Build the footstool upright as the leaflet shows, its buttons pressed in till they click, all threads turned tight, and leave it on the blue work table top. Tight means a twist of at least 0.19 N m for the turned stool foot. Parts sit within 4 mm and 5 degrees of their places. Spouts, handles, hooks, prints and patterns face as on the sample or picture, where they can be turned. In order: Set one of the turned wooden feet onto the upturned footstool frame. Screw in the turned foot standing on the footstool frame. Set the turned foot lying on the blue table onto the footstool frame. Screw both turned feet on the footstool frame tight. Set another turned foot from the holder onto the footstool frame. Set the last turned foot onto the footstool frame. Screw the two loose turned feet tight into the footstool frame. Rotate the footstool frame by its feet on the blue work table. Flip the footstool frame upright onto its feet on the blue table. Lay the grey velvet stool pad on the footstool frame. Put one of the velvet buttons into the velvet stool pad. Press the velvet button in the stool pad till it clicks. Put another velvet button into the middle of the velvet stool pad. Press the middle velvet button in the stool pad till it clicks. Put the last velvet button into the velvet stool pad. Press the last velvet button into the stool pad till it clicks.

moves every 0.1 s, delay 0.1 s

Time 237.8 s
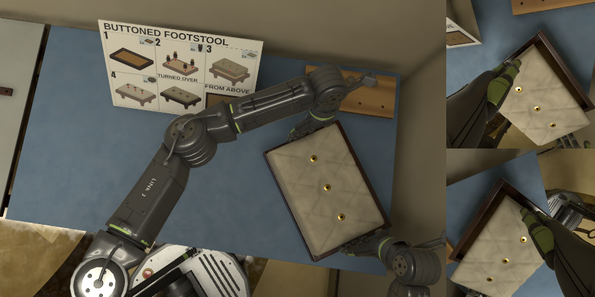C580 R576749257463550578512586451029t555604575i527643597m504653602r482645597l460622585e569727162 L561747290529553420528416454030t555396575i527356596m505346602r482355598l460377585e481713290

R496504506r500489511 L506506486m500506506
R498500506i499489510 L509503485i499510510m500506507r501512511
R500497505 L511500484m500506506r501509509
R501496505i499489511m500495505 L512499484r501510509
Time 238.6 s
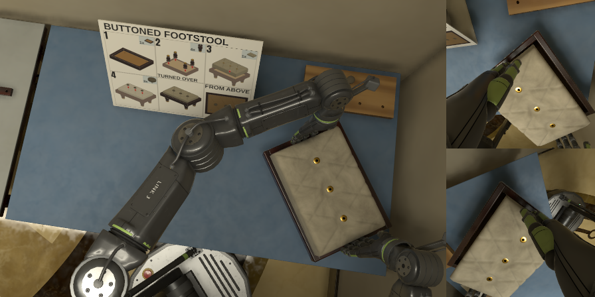C580 R579753256463549578512586451029t555604575i526643597m504653603r482645598l460622585e569729161 L564751289529553420528416454030t555396575i527356597m504347602r482355598l460377585e485714288

R491499508505500499500m500491508 L502503486494500494500
R491500508505500499500m500496504 L502503487493500494500r501511510
R490500507506501499500i499491509m500495504 L502503487493501494500m500506507r501511511
R490500507506501500500m500497502r501491509 L501503487493501494500
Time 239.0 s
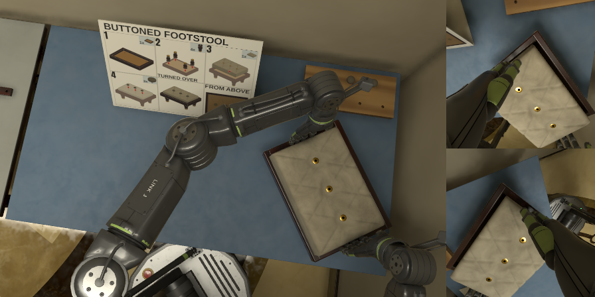C580 R578755256465552578516585450028t555604575i527642598m504652603r482644599l460622585e569729160 L563754289531551420524414454030t555396575i527356596m504346601r483356597l460377585e482717289

R490502507506500500500i499492508 L502502486
R490502508505500500500m501496503 L502502486494500495500i498512511r501510511
R491503508m501495505r500491509 L502503486494500495500m501507507r500510510
R490503508506501500500i498492507m500496504 L502505486494500495500i498512512
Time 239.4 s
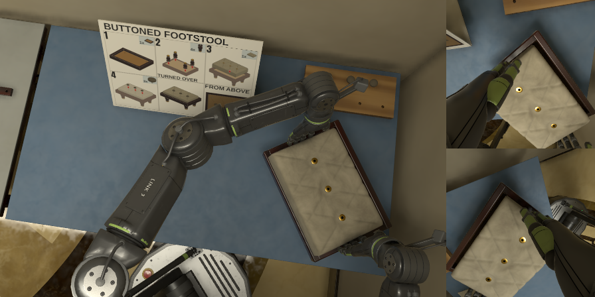C580 R577756256466554577518584450028t555604575i528643598m504652603r483644598l460622585e569730160 L562756290532550420522414454030t555396575i527357596m504347602r483356598l460377585e479719290

R490505507i498493507 L502507487493500495500i498511511r500509509
R490506508506500501500r499491508 L502508487492500495500m501505506
Rm500497504r499492508 L502508486492500495500r500508507
Rr498492508 Lm501504505r500507507
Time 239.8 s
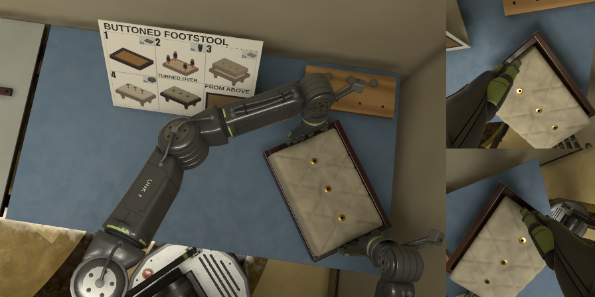C580 R576757256468555577521583449028t555604575i528643598m505652603r483644598l460622585e569730161 L561756290533551420520414453028t555396575i528358598m504348604r483357600l460377585e478720291

Ri497493507 Li497509509r500506506
Ri496493507 Lm501506505
Rm500497504r498492508 Lm501504503
Ri496494506 Li497508508m501505505r499505505
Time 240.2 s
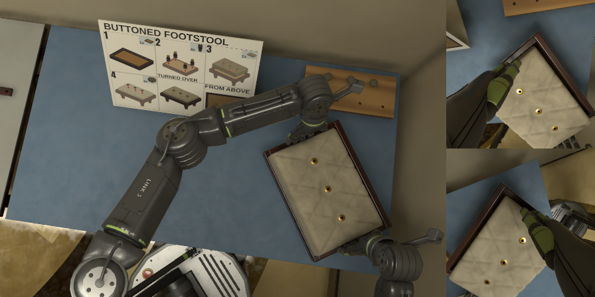C580 R576757256468556577521583448029t555604575i528643598m505652603r483644598l460622585e568730161 L561757290533551421519414452028t555396575i527358598m504348604r483357600l460377585e477720291

Rm500498503 L503505487m501503503
R493498507i496494506 L503500487
R493493507m500498502 L503495487i497507508m501502503r500504504
R494489508i496494506r498492508 L504491488i496507508m501502503
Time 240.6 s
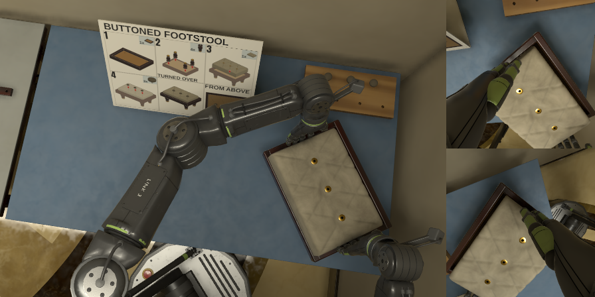C580 R576757256468556576521583449029t555604575i527643597m504653602r483645597l460622585e568730161 L561756289533551421519414453029t555396575i527357598m504347603r482356599l460377585e477720291

R495485507 L505487488i497508508
R497484507 L506486489i497512511m501503503
R498487508 L507488490i497512511
R498491508i499492508r501491510 L507492489i498510510
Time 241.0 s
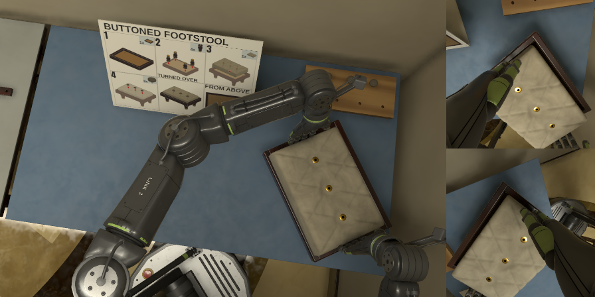C580 R576753257467554577520584450031t555604575i525644595m503654601r481646596l460622585e569729162 L562753290534548419519413455031t555396575i526355596m504345600r482354596l460377585e478719291

Ri499492509m503496505r501490510 L505495489m502505505
R495495507 Lm502506506r501507508
Rr501490511e499501500 Li498511511r501508509
Ri499491510m503496504r502489511 Lm502506507
